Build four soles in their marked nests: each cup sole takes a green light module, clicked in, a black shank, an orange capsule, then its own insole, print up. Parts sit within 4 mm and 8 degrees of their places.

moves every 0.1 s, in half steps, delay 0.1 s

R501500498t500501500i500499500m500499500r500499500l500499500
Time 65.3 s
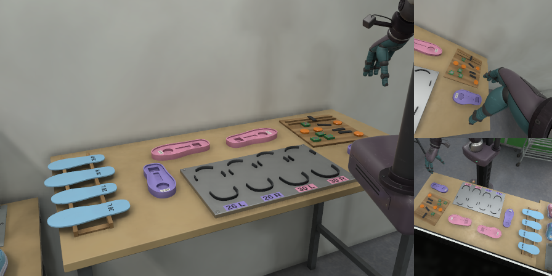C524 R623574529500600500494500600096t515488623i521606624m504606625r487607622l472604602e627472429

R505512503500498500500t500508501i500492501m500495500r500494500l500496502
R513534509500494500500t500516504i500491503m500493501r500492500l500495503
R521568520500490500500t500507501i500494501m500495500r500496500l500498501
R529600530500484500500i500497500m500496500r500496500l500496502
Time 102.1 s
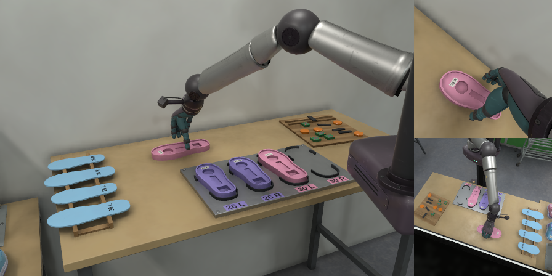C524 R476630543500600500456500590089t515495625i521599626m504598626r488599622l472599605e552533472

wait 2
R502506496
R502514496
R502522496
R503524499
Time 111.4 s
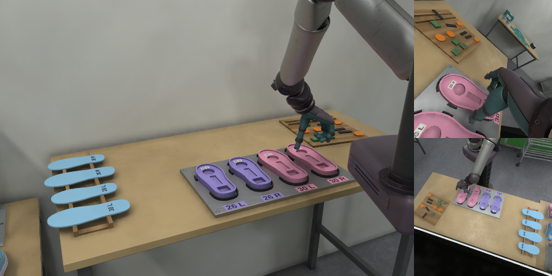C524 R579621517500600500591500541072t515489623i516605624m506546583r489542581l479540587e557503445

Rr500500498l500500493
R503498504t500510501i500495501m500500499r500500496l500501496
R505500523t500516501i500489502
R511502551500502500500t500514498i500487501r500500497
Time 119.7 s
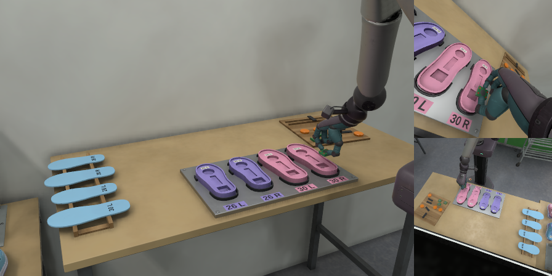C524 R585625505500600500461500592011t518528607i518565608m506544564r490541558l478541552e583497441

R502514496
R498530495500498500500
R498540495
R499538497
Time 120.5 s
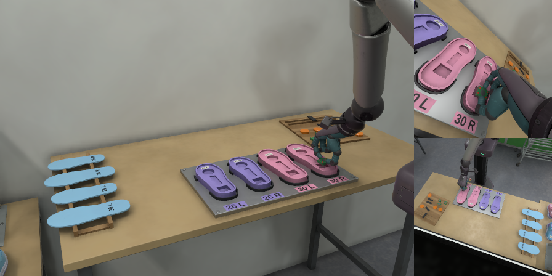C524 R585632504500600500460500592011t518528607i518565608m506544564r490541558l478541552e577504444

hold
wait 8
R499500497
R496502498499504502500
hold
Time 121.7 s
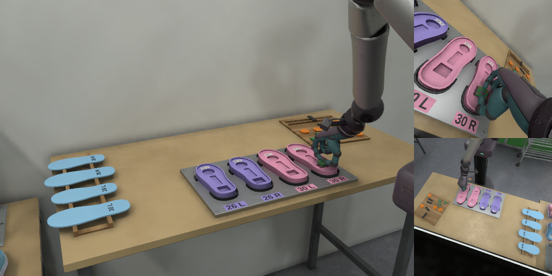C524 R585633504500600500460500592011t518528607i518565608m506544564r490541558l478541552e577504444

R498502499
R501504498
R503504499
R503506499
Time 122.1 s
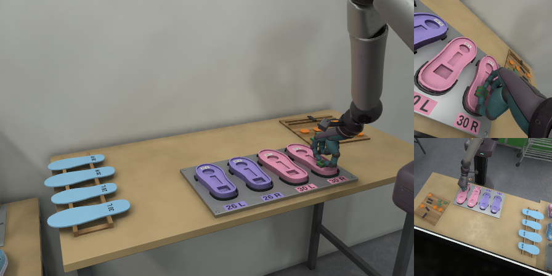C524 R584633504500600500462500592011t518528607i518565608m506544564r490541558l478541552e576505444

hold
R503504499
hold
hold
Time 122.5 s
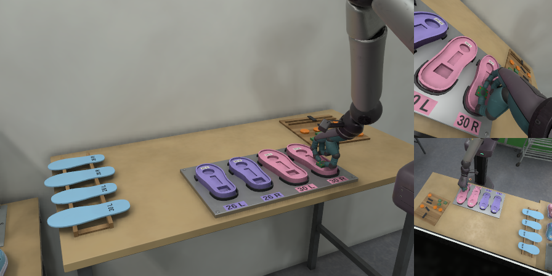C524 R584634504500600500461500592011t517528606i518565608m506544564r490541558l478541552e576505445

Rt500503499r500501499
hold
hold
hold
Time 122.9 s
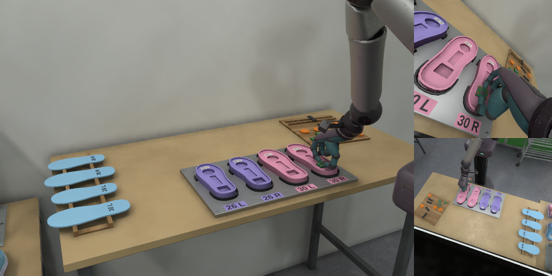C524 R584634504500600500461500592011t518528607i518565608m506544564r490542557l478541552e576506445

hold
R502500501
hold
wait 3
R503500499
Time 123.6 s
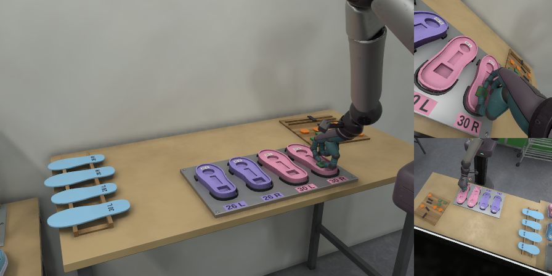C524 R584634504500600500461500592012t518528607i518565608m506544564r490542557l478541552e576506445

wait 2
Rt499502500i500497499
Rt500499500i500499500
Rt500498500i500502500
Rt500497500i500504500
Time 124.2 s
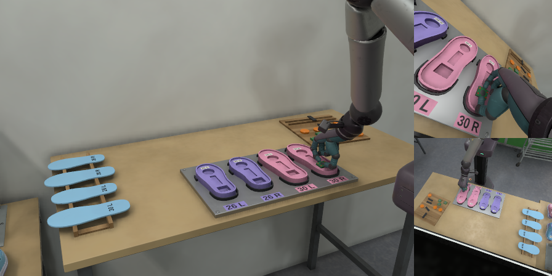C524 R584634504500600500461500592012t517528607i518564608m506544564r490542557l478541552e576506445

hold
Rt500499500m500500501r500500501l500500501
R501494498m500499505r500499504
R501486498m500499507l501497503
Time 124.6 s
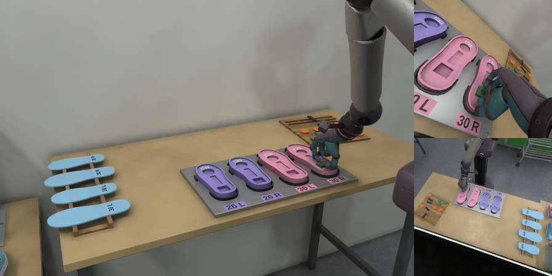C524 R584635504500600500461500592017t518525607i518568608m506544565r490542558l478541553e576506445

R503482499m500500506l501498504
R505484498m500500504r500500502l500499502
R505492498m500500503r500500502l500500502
Rr500500502l500500502
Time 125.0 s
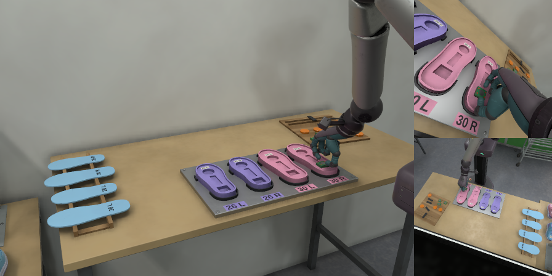C524 R584632504500600500461500592016t518525607i518568608m506543573r490541562l478539556e577504444

Rr500500502
Rt500506499i500495500r500499503l501500502
hold
Rt500504500i500495500
Ri501495500l500500501
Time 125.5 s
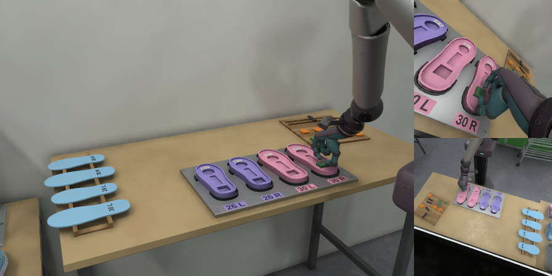C524 R584632504500600500461500592010t517529606i518565608m506543574r490540565l479539559e577503444

Rt500501500i501495500
Rt500502500
Rt500503500i500498500
Rt500504500
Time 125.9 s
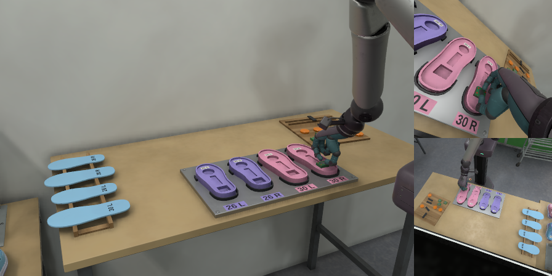C524 R584632504500600500461500592005t517531606i519559608m506543574r490540566l479539560e577503444

Rt500501499i500498499l500500499
Rt500502498i500496498m500500498r500500498l500500498
Rt500499500i500499500m500501500r499500500l501500500
Rt500502499i500498499m500500499r500500499l500500499
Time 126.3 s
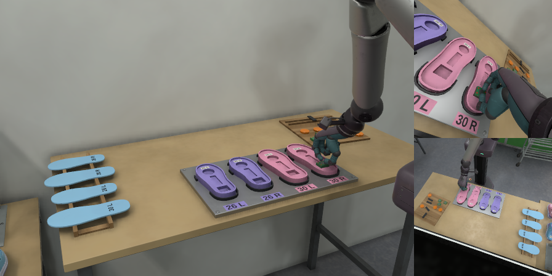C524 R584632504500600500461500592001t517534606i519557607m506543573r490540565l479539559e577503444

Rt500501501i500502501m500500502r500500501l500500501
Rm500500501
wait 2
R503504499
R504508497
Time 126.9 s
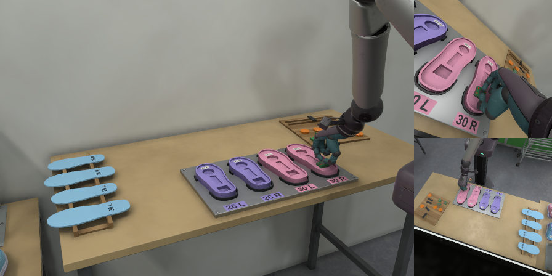C524 R584632504500600500461500592001t518535606i519558608m506544574r490540566l479539560e577503444

R504514497
R503518499
R501522498
R503526499e473534504
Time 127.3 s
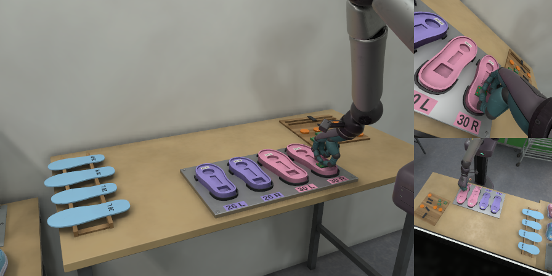C524 R584634504500600500461500592000t518536606i519558607m506544574r490540566l479539560e576505445

R503530499i499501501e472538505
R504534497e474538506
Rt500499502e482530508
R504522497t501503500i500498501m500500499r500500499l500500499
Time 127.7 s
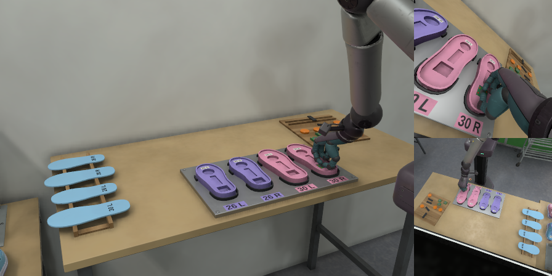C524 R584636505499600500462499592000t517536604i519557605m506544574r490540566l479539560e573509445

R504510497t501507498i501494499m500500497r500500497l501500497
R504498497t502511496i502490497
R504482493t501507497i501493498m500500497r500500497l501501497
R506468494t500503499i500496500m500500498l500500498
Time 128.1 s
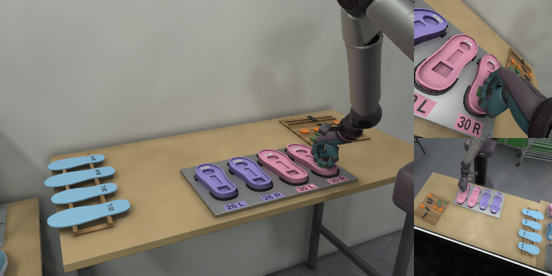C524 R584636505499600500462500592000t518542603i520553604m506544571r490540563l479539557e574509446

R505456507t500499500i499501501m500500499l501500500
R507452524t499490503i498510502m500500502r500500502l500500502
R512462561501502498500t499486502i497516503l500500504
R516474595500504500500t499486503i498514502m500500502r500500502
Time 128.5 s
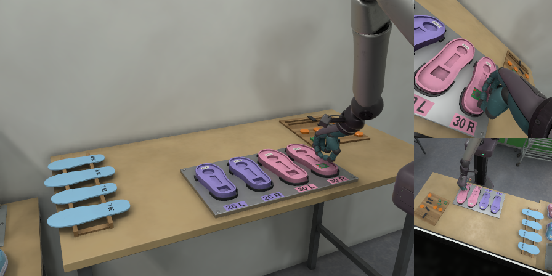C524 R585630506500600500461500592000t517536605i518559606m506543571r490540563l479539557e578503444

R520486622500506500500t500490503m500500502r500500502
R523492633500506500500t500495500m500500502r500500502e561510584
R525494634502506501500t500498499m500500502e563518585
R523498633502506501500e569522586
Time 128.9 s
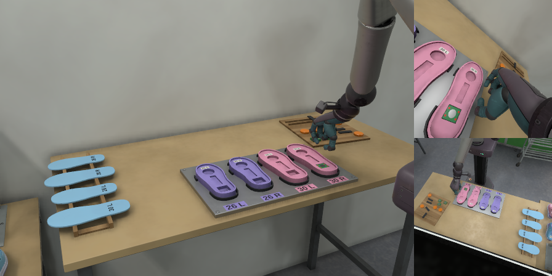C524 R588628525500600499464501593018t517524607i517570608m506543574r490540566l479539560e588501454

R523498633502506501500e588524589
R523502633500506500500e605528591
R524510632502508501500e587542584
R523520622e540560569
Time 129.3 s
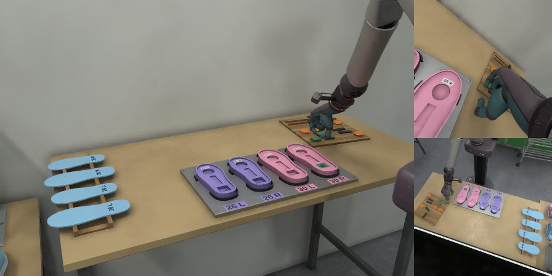C524 R591629546500600499467501594018t517524606i517570608m506543574r490540566l479539560e602504468

R517532587503506499500e509562550
R507538549e500552537
R503534520e507534524
R502524505e509520516
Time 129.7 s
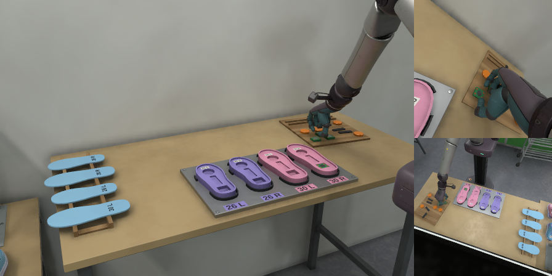C524 R593634560500600500470500595018t517524606i517570608m506543574r490540566l479539560e607513478

Re506512510
hold
hold
hold
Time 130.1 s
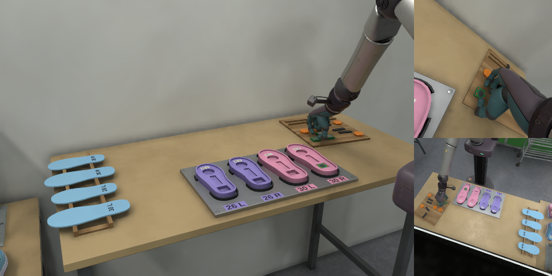C524 R593636561500600500470500595018t517524606i517570608m506543574r490540566l479539560e608516480

hold
hold
R502500496
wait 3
R501504498
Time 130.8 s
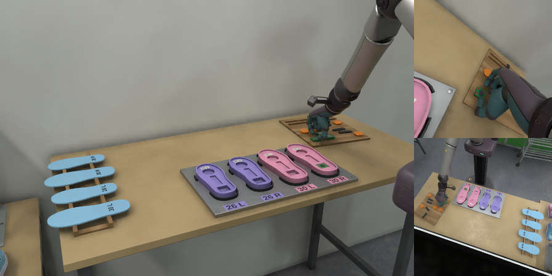C524 R593636561500600500470500595018t517524606i517570608m506543574r490540566l479539560e609516480

R501508498
R503512499
R504512497
R502510496
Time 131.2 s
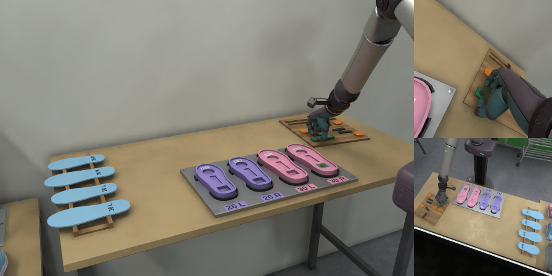C524 R594638561500600500470500595018t517524606i517570608m506543574r490540566l479539560e609516481

R502508496
hold
hold
hold
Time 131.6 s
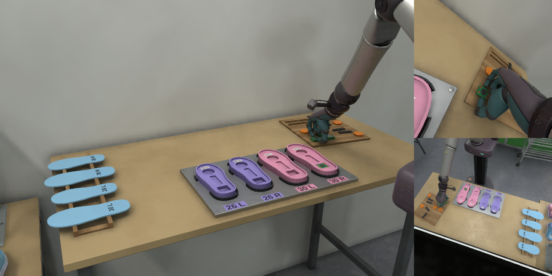C524 R594639561500600500470500595018t517524606i517570608m506543574r490540566l479539560e609517481

R501498498t501505500i501495500
hold
Ri500495500
Rt500502500i500495500
Rt499499499i500498499m500500499
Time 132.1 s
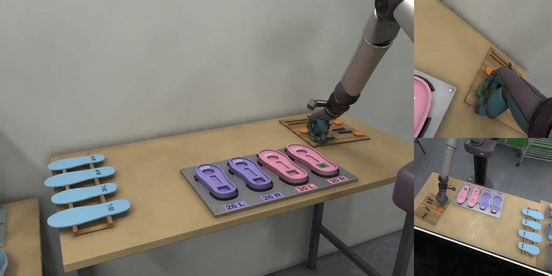C524 R594639561500600500470500595012t518528606i518566608m506543574r490540566l479539560e609517481

Rt500501499i501497498m500500497r500500497l500500497
R501496498
R502474496t500504499i500497499m500500497r500500497
R497450489i500496499m500500497r500500497l501501498
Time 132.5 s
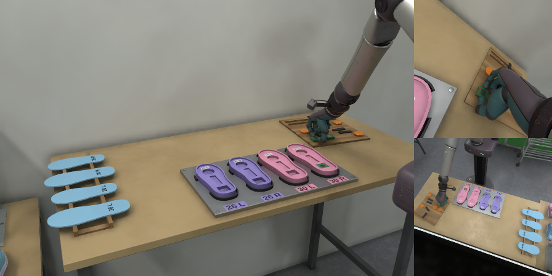C524 R594639561500600500470500595012t518527606i518565607m506544572r490540563l479539557e609517481

R482436458500498500500m500500497r500500497l501501498
R463440421499496502500i501495498m500500497r500500497l500501498
R448460387499494502500
R439480369500494500500m500500497r500501498l500500498
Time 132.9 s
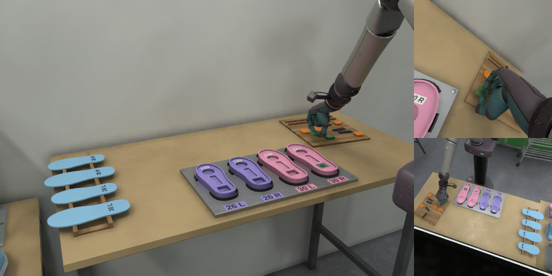C524 R591630556500600500470500595011t517528607i517565608m506544568r490540560l479540555e608510476

R436494363501494498500
R435496364501494498500
R437496365500494500500m500501499r499501499l500501499
R437496365500494500500
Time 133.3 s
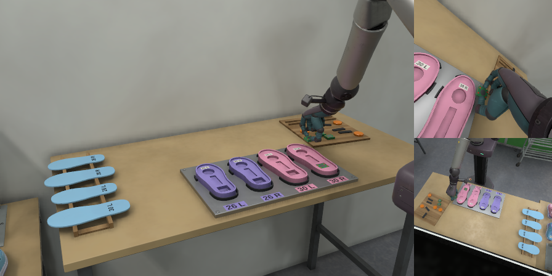C524 R581628535500600500466500594011t517528607i518565608m506544565r490541558l479540553e590504460

R438498364500494500500e419494381
R438500364500494500500e427498378
R437502365500494500500e437502377
R440506372499494502500e449506381
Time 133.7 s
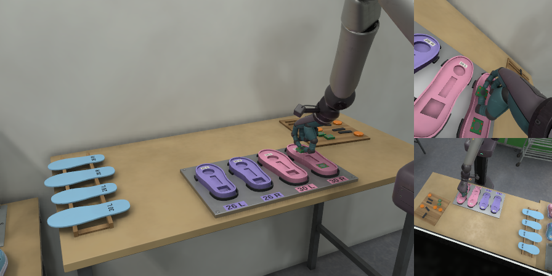C524 R570628514500600501463500593012t517528607i518565608m506545565r490541557l478541552e577502441

R452516396
R468524425500496500500
R484526459
R493522483
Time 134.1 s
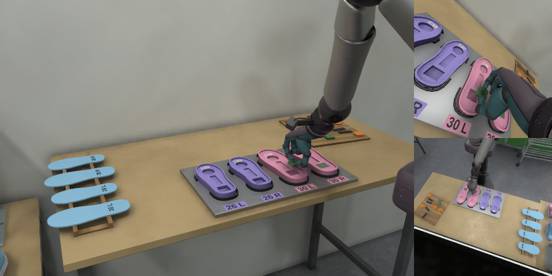C524 R561630496500600500460499592012t517528607i518565608m506545565r490541557l478541552e568505424

R499514493
hold
hold
R503500499
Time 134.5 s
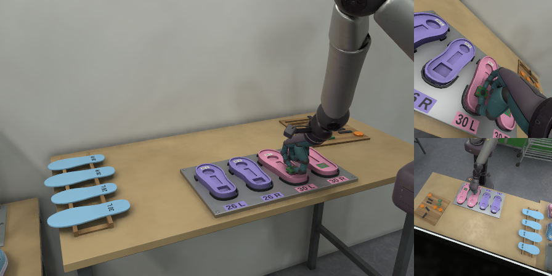C524 R560633493500600501460500592012t517528607i518565608m506545565r490541557l478541552e566508422

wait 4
R502498501
hold
hold
hold
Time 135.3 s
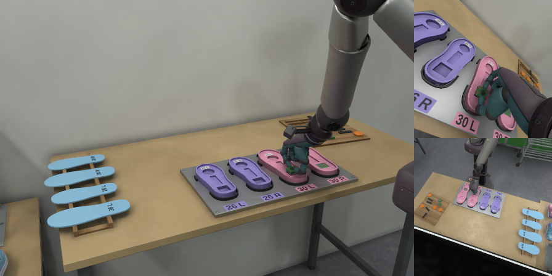C524 R560633494500600501460500592012t517528607i518565608m506545565r490541557l478541552e565508422

R503498499
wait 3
R503498499
hold
hold
R503500499
R502502501500502500500
R502504501
R503506499
R503506499
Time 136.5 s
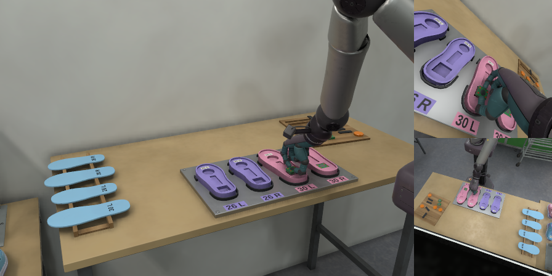C524 R560634494500600500460500592012t517528607i518565608m506545565r490541557l478541552e565508422

hold
R503502499
hold
R503500499
